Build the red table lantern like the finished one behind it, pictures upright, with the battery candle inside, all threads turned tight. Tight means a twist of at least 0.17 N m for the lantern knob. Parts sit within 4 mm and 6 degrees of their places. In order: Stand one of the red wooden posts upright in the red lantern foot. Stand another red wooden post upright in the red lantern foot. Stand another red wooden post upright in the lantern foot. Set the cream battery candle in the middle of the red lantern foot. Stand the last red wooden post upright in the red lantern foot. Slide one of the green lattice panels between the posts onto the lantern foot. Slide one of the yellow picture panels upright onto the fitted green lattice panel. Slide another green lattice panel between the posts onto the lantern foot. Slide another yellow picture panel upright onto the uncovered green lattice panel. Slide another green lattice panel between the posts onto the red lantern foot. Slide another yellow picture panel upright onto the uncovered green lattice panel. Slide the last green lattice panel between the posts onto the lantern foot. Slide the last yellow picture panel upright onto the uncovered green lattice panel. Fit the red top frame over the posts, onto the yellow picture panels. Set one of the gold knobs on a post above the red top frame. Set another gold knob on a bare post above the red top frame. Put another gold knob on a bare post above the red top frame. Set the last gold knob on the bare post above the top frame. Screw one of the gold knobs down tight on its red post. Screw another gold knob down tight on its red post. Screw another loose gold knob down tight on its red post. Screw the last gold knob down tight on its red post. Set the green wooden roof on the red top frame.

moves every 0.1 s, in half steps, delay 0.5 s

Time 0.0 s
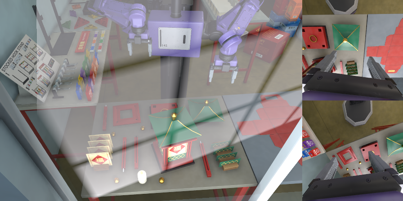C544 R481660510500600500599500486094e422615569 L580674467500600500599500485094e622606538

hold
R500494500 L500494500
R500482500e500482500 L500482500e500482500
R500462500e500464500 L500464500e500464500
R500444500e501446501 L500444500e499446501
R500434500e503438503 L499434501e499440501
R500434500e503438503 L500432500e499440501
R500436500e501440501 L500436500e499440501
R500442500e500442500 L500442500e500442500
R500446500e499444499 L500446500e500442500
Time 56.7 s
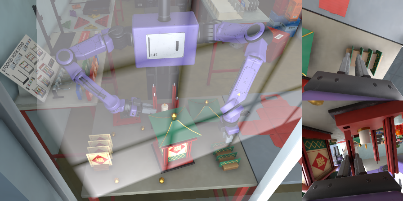C544 R500709454596526505495499600017e387655496 L584723415511599502518500402020e611618472

hold
R500502500
R500504500
R500510500500498500500
R500512500
R500516500
R500514500
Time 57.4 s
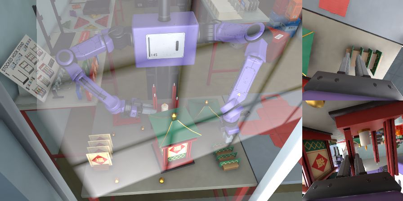C544 R500710455596526505495500600017e387655496 L584723415511599502518500402020e611618472

R500512500
R500506500
hold
hold
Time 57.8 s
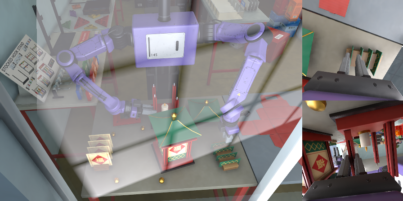C544 R500711455596526505494500600017e388656495 L584723415511599502518500402020e611618472

R500510500 L497514503
R500520500 L494530503
R500528500 L493544504
R500528500 L496548502
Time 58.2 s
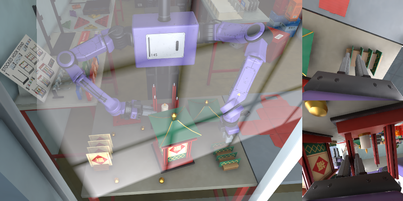C544 R500713455596526505494500600017e388657495 L584723415511599502518500402020e611618472

R500520500 L499536501
R500512500500500500519
hold
hold
hold
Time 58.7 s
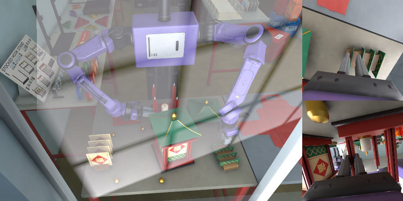C544 R500716455596526505494500600017e389658494 L583727415511599502518500402020e611620471

L499500499500500500480
hold
L500500500
hold
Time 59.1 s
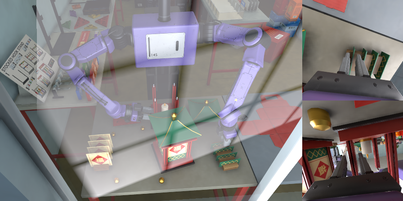C544 R500718454596526506494500600036e389659493 L584730415511599502518500402020e610622470

R499498501
R489496500
R475492501
R452486498
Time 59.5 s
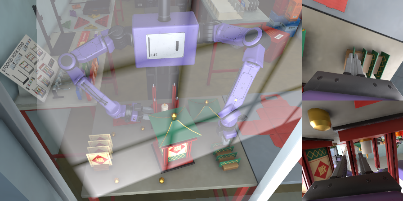C544 R500718454596526506494500600036e389659493 L583731415511599502518500402002e610622470

R432482496500500503500 L500498500
R418480490500500508500 L500486500
R411480484499500518500 L499470501e510486510
R407480472498500534500 L496446502e512472517
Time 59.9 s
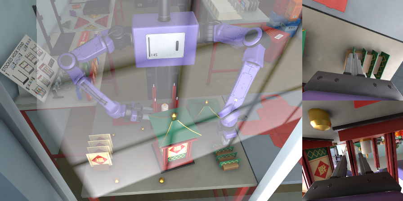C544 R499718455596526505494500600036e389659494 L583731415511599502518500402002e610622470

R407482461497500550500 L489428509500502500500e513460524
R406482451497500561500 L467414526500504500500e506444528
R404482444496500565484 L440406548500508500500e498434531
R401482441496500568500 L412404568501510501500e488426533
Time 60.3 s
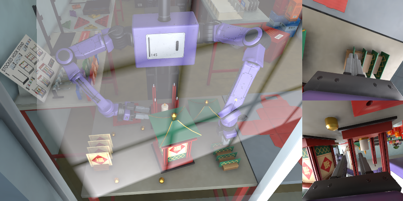C544 R489715454596528505495500600036e386655499 L583730415511599502518500402002e610622470

R398480439496500568500 L396404583501512501500e479426533
R398478436496500568500 L389404587501514501500e474426533
R398476433496500568500 L387404589501512501500e468430533
R399476431494500569500 L387400586503512503500e463432533
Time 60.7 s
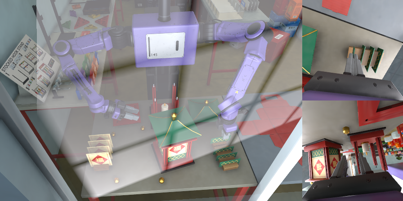C544 R475712448586551505494500600036e383648506 L581719417511599501517500401002e611616473

R402474429494498569500e516484452 L387398580503510503500e458436532
R405474426496498568500 L381396572503508503500e450440529
R408474423496498568500 L376398566502506504500e443446525
R418478427497500561500 L367410567e430450518
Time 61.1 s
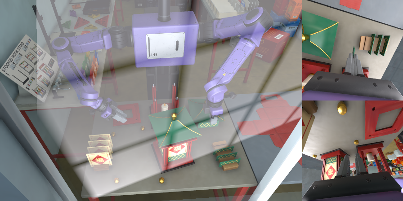C544 R459709439563578504494500600020e382644506 L565704429510599501511499401002e609605478

R429484435496500554500 L363424568e421456516
R449498452498500540500 L369450568500500503500e417466509
R467510468499500527500 L382472559
R483516483 L413500544
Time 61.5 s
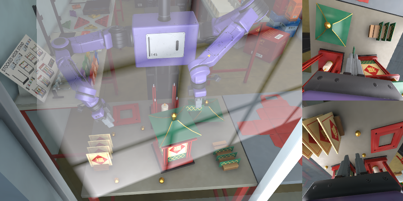C544 R444705428531595502493500600020e384641500 L548688441509600501506500400002e603594484

R493514493499500507500 L447518527
R500510497 L473526513500500503500
L490524504
hold
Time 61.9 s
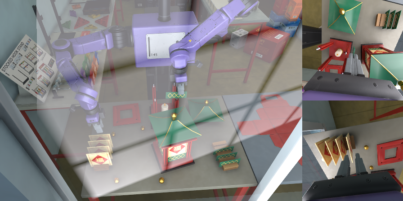C544 R433703418505600501493500600020e389639491 L527677451509600500505500400002e591587487

hold
hold
hold
hold
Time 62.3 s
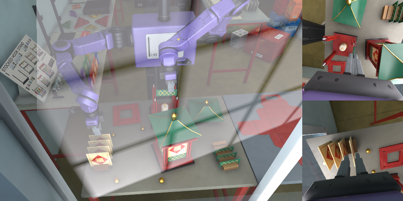C544 R431705417500600500493500600020e390639489 L518679456508600500505500400002e583585486

hold
hold
L500506500
L500514500501500501500
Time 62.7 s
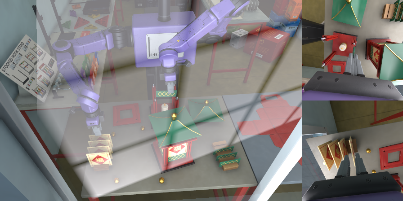C544 R432706417500600500493500600020e390639489 L518680456507600500505500400002e582586485

L500524500
L500528500
R500500500 L500528500
L501526501
L501518501
L503512500
L503508500500500497500
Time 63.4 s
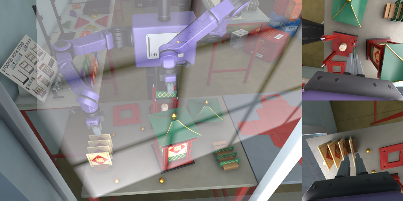C544 R432706417500600500493500600020e390639489 L518682456507600501505500400002e582587484

L501510499
L500508500498500496500
hold
hold
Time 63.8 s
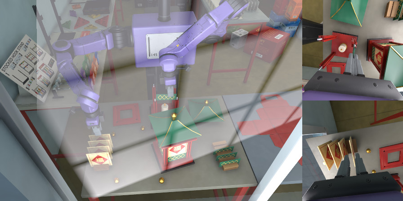C544 R432706417500600500493500600020e390639489 L518686456507600501505500400002e581588483

hold
hold
L500512500501500499500
R500502500 L497526500501500496500
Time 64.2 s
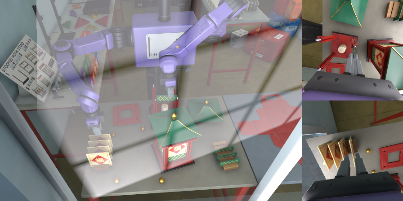C544 R432706417500600500493500600020e390639489 L518687456508600501505500400002e580588482

R500508500 L497550500e475520476
R497520500 L497570500e468528470
R497536500 L499588501500500497500e467536465
R499550499500498500500 L500596500
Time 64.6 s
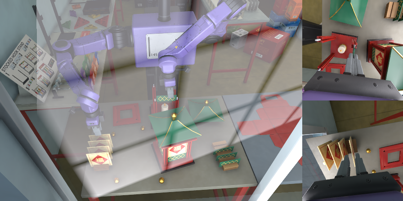C544 R432706417500600500493500600020e390639489 L518688456509600500505500400002e579588483

R500550500 L500602500
R500542500 L500602500
R500526500 L500600500
L501592501
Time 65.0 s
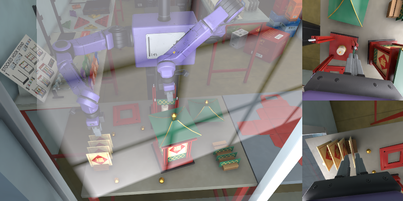C544 R431707417500600500493500600020e390639489 L518695456511599501505500400002e576590480

L501574501
R501500501500500500480 L500554500e481532482
L500530500
hold
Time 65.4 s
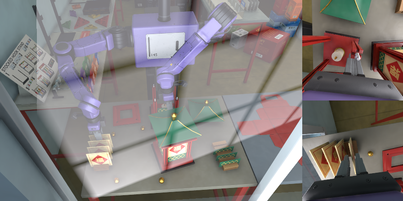C544 R431715417500600500492500600020e390641488 L518711456512599501505501400002e569597474

hold
L501502501500500500514
hold
hold
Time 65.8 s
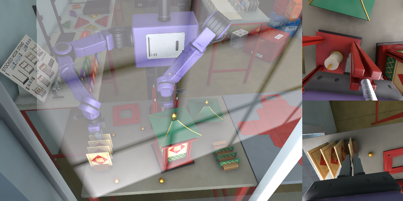C544 R431716417500600500492500600002e391641488 L518723456512599501505500400002e564603470

hold
hold
hold
R500496500 L500498500
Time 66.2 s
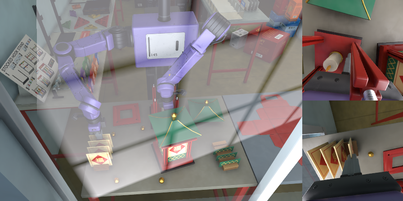C544 R431716417500600500492500600002e391641488 L518724456511599501505500400016e564605470

R500486500 L500486500
R500472500 L500468500
R504450501 L500438500
R511432505 L500410500
R539416518 L500388500
R569410530 L501378501e552444538
R600410543 L500374503e552448541
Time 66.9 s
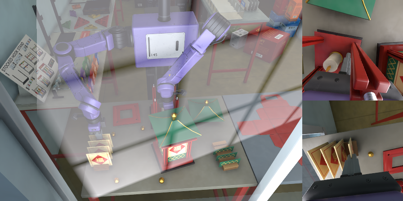C544 R431715417500600500492500600002e390641488 L518724456511599501505500400016e564604470

R620412551501500499500 L501374501e550452543
R630414558 L511382497e549458541
R633414561500502497500 L527396492e555466538
R633412561 L560428480503498500500
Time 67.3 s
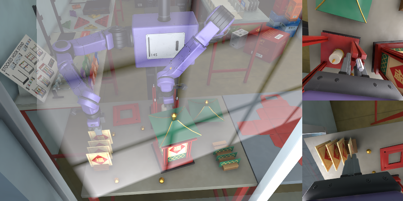C544 R433706417500600500492500600002e390638489 L518712455511599500505500400016e568598474

R634410559e550444456 L594460465
R634408557501500499500e558440453 L623498449503496500500
R636408555 L637524435503496500504
R636412558503500497500 L637548421501494499500
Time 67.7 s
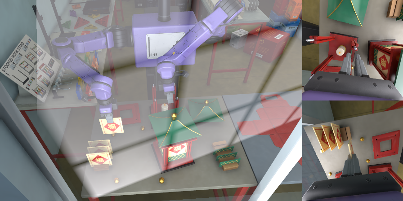C544 R449692424500600500492500600002e392633486 L518692456511599500505500400016e576590480

R636418561 L631562412500494500500e572550480
R637430568501502496500 L624574405499492499500e560558472
R637442573501502496500 L620580401499492499500e552564466
R627462572501502496500 L618586400497492497500e540568464
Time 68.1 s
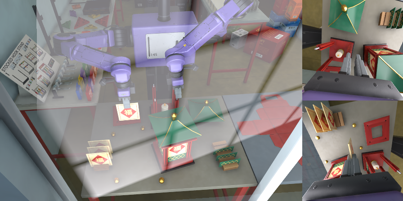C544 R470679434501600499493501600002e399624480 L530683451511599501505501400016e589588484

R610482567501504496500 L615588400497492497500e533572463
R579506548 L614586399497490497500
R546522530501502496500 L610584397497490500500
R520526514 L601580403497490500500
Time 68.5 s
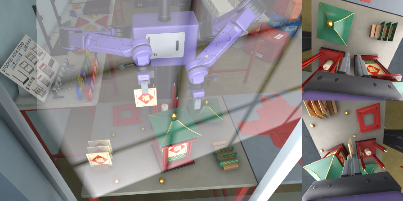C544 R491665443502600500493500600002e412612474 L550691438510599503509502400020e601594482

R507522504 L587578415
R501514501 L562568438497494497500
L539558462
L518542481
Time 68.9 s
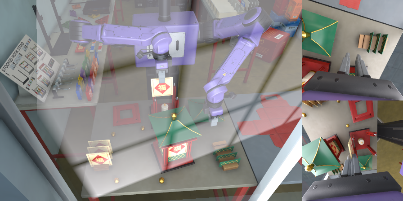C544 R509661454503600500495500600002e425605470 L568705423511599503513501401020e607605477

L507528493
hold
L499506499
hold
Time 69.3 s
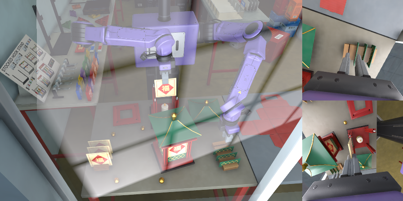C544 R512665455505600501495500600002e426606469 L583717409510599503518501402020e609617471

hold
hold
hold
hold
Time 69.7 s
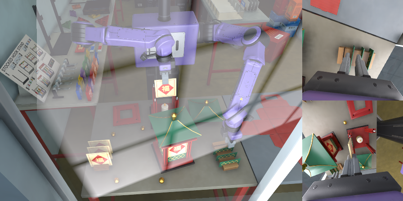C544 R512665456505600501495500600002e426606469 L585722407511599502519500402020e608621469

R500504497
R500510497e498512493
R500520497
R500526500
R500528500499500499500
R499524501 L500500500
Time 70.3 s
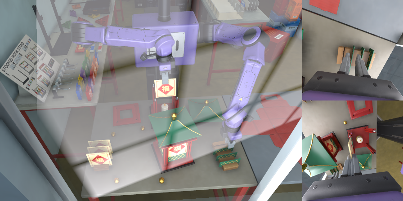C544 R512665456505600501495500600002e426606469 L585723407511599502519500402020e607621469

R497518500
hold
R500510500500500503500
R501510501500500506500
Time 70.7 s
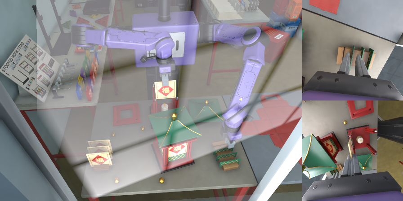C544 R512668455504600501495500600002e426608468 L585723407511599502519500402020e607621469

R503510500
hold
hold
hold
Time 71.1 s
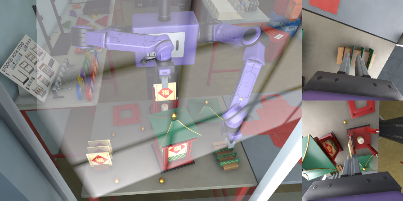C544 R511671455505600500495500600002e426609467 L585723407511599502519500402020e607621469

hold
R501510501499500501500 L500514500
R504522501500500503500 L500530500e503524494
R504546501500500506500 L500544500e500530492
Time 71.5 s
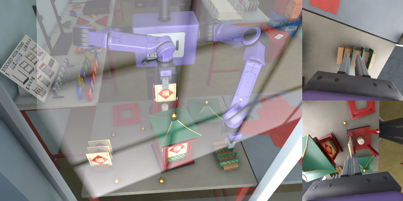C544 R512672455503600500495500600002e427609467 L585723407511599502519500402020e607621469

R506566500 L500548500499502501500
R503582500e512540476 L500536500
R501590501e509548476
R500592503e507550476 L500506500500500500500
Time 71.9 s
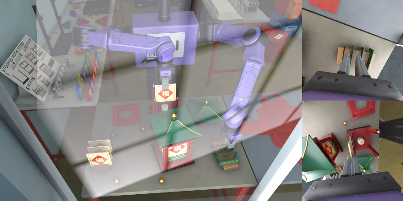C544 R512673455502600500495500600002e427609466 L585723407511599502519500402020e607621469

R499586501e508546480 L500500500500500500480
R499570501
R500550500
R500530500
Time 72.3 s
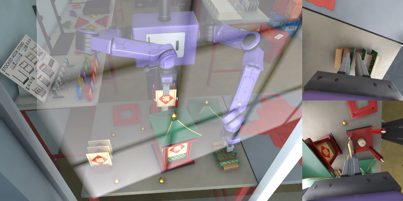C544 R512683455500600500495500600002e430612464 L585730407511599502518500402020e607625468

R500514500500500500514
hold
hold
hold
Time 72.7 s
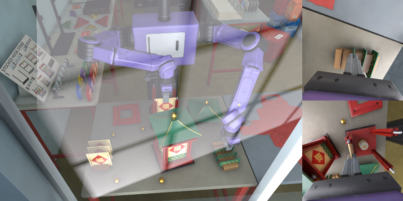C544 R512696455500600500495500600002e431619460 L585730407511599502518500402002e607626467

L500498500
L500488500
R500496500 L499472501
R500486500 L497448503500502500500
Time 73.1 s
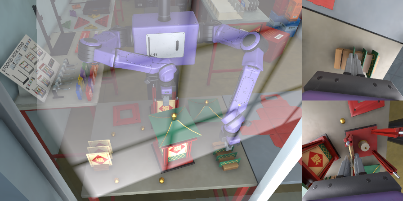C544 R512699455500600500495500600016e432621460 L585730407511599502518500402002e607626467

R500472500 L492426509501506501500
R499448501 L474412525503520500500
R494428497e486466517 L453404546504536501500
R477422484e469468523 L432406568506552500500
